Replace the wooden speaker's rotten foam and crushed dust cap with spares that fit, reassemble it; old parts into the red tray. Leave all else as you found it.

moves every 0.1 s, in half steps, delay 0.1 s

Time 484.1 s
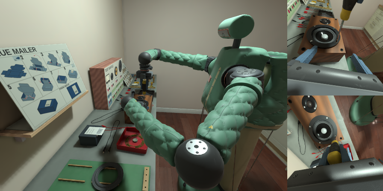C523 R502586484499600500586500448029e535537606 L495614468530553579593500464110e537571313

R504502502500606500500e498494497
R503502501500608500500
R503502501500610500500
R503502501500612500500e498488492
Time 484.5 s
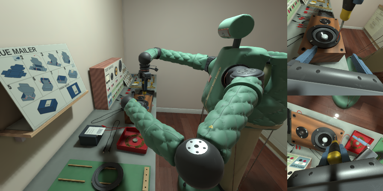C523 R502586484499600500522500402029e536534605 L495614468530553579593500464110e537571313

R504502502500612500500
R504502502500612500500
R504502502500610500500
R503502501500610500500
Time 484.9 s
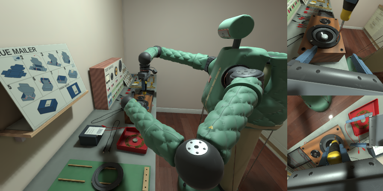C523 R502586484500600500450500413029e536531605 L495614468530553579593500464110e537571313

R501502502500610500500e497492495
R501498502500590500500
R504490502500542500500
R504484502500484500500
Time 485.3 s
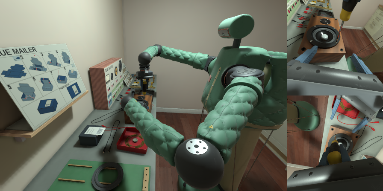C523 R502586484500600500406500466029e536527605 L495614468530553579593500464110e537571313

R504486502500434500500
R504494502500404500500e495520499
R504498502500392500500
R504496502500392500500
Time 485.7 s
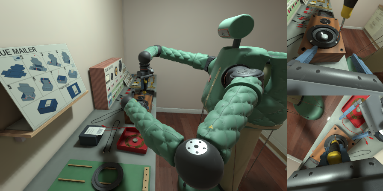C523 R502585484500600501436500423029e536529605 L495614468530553579593500464110e537571313

R503498501500390500500e495524499
R501498502500390500500
R501496502500390500500
R502496503500394500500e495518496
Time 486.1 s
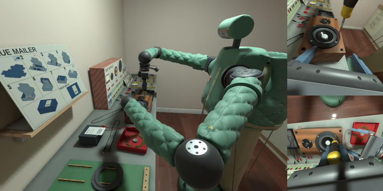C523 R502585484500600501525501403029e536534605 L495614468530553579593500464110e537571313

R504498502500394500500
R504496502498394501500
R503498501500390500500
R501498502500390500500e495518496
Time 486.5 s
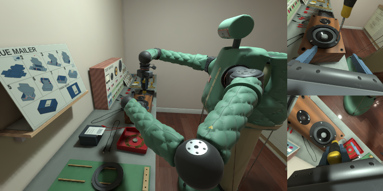C523 R502585484499600500588501452029e535537606 L495614468530553579593500464110e537571313

R501498502500392500500
R502496503500392500500
R504496502500390500500
R503496501500390500500e495518496
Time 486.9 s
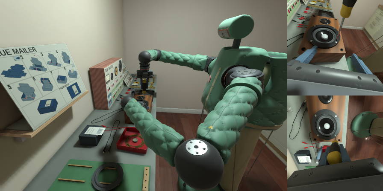C523 R502585485499600500598501522029e535539606 L495614468530553579593500464110e537571313

R503498501500392500500
R501498502500394500500
R501498502500390500500e495518496
R503496501502388499500
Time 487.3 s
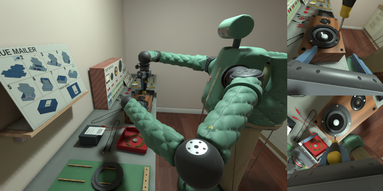C523 R501585484500600499540501591029e535543606 L495614468530553579593500464110e537570313

R504496500502392499500
R504498500500394500500
R503500501500406500500
R501508502500448500500
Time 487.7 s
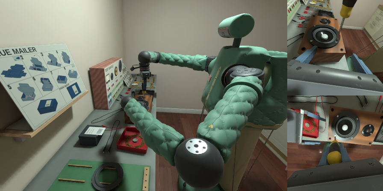C523 R501585484500600500464500593029e534545605 L495614468530553579593500464110e537570313

R503512501
R504506502500498500500
R504502502500514500500e499500498
R504502502500556500500
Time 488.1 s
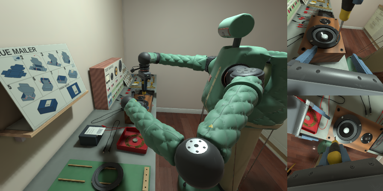C523 R501586484500600500461500592029e534546605 L495614468530553579593500464110e537570313

R502502503500594500500
R501502502500606500500
R504502502500608500500
R504502502500608500500e500494500
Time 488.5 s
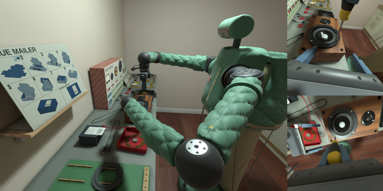C523 R501586484500600500533500594029e534544605 L495614468530553579593500464110e537571313

R504502502498608501500
R504502502500608500500
R504502502500608500500
R504502502500608500500
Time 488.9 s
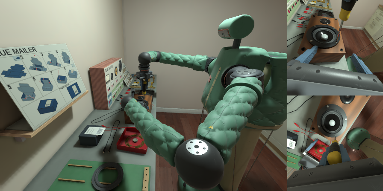C523 R501587484500600500587500550029e535542605 L495614468530553579593500464110e537571313

R504502502500606500500e499494498
R504502502500608500500
R504502502500606500500
R504502502500608500500
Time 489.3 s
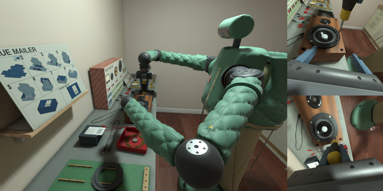C523 R502587484500600500596500473029e535540606 L495614468530553579593500464110e537571313

R504502502500608500500e499492498
R504502502500608500500
R503502501500610500500
R503502501500610500500
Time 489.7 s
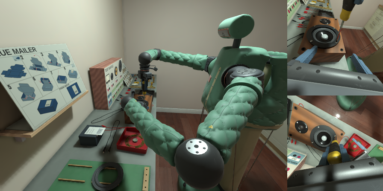C523 R502587484499600500538500407029e535537606 L495614468530553579593500464110e537571313

R503502501500612500500e498492497
R503502501500614500500
R503502501500614500500
R504502502500610500500
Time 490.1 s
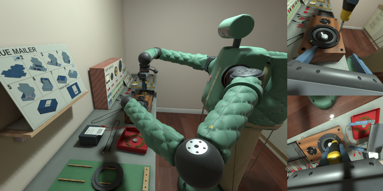C523 R502587484500600501457500410029e535534605 L495614468530553579593500464110e537571313

R504502502500614500500e499488494
R503502501500614500500
R503502501500586500500
R504502502500542500500
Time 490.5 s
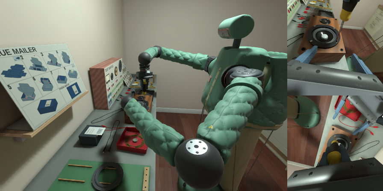C523 R502587484500600501408500460029e536531605 L495614468530553579593500464110e537571313

hold
hold
R502494503500494500500
R503486501500478500500
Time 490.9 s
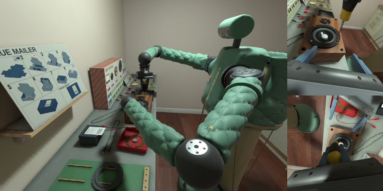C523 R502586484500600500405500468029e536530605 L495614468530553579593500464110e537571313

R503486501500442500500
R504492502500410500500
R504496502500394500500e494518494
R504496502500390500500
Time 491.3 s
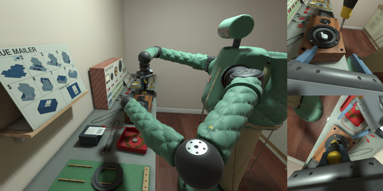C523 R502585484500600500440500420029e536532605 L495614468530553579593500464110e537571313

R504496502500394500500
R502498503500392500500
R502498503500392500500e495518496
R504498502500394500500
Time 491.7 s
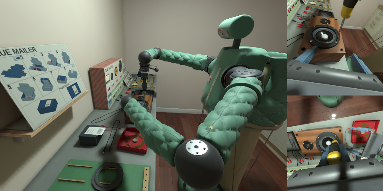C523 R502585484500600501518501402029e535535605 L495614468530553579593500464110e537571313

R503496501498392501500
R501496502500392500500
R502498503500392500500
R503498501500392500500e496514498
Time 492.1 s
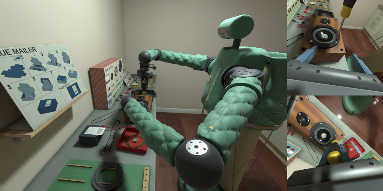C523 R502585484499600500584501446029e535539606 L495614468530553579593500464110e537571313

R501496502500390500500
R501496502500390500500
R504498502500392500500
R504498502500394500500
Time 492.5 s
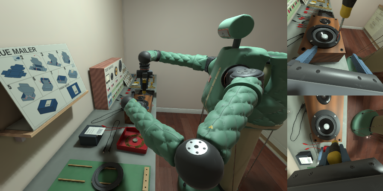C523 R501585484499600500597501526029e535541606 L495614468530553579593500464110e537571313

R503498501500392500500e496518498
R503496501500390500500
R503496501500390500500
R503498501500390500500
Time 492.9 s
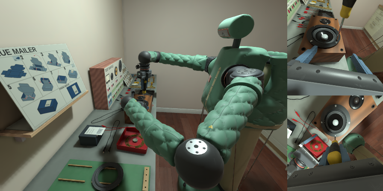C523 R501585484500600499547501588029e534544605 L495614468530553579593500464110e537571313

R503498501500390500500e495510491
R503496501502390499500
R503496501500396500500
R503498501500434500500
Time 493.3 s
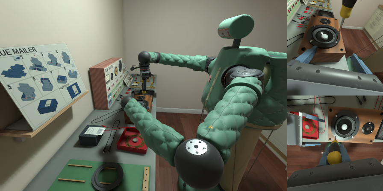C523 R501585484500600500468500595029e534546605 L495614468530553579593500464110e537571313

R501498502500474500500
R503496501
hold
hold
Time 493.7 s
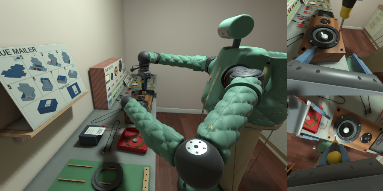C523 R501585484501600500457500590029e534546604 L495614468530553579593500464110e537571313

hold
R502506503
R502512503
R503508501
R503504501500508500500
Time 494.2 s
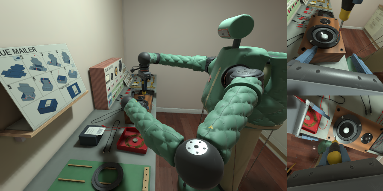C523 R501587484500600500457500591029e534547605 L495614468530553579593500464110e537571313

R503502501500546500500
R502502503498588501500
R502502503498606501500e501500502
R502502503500606500500
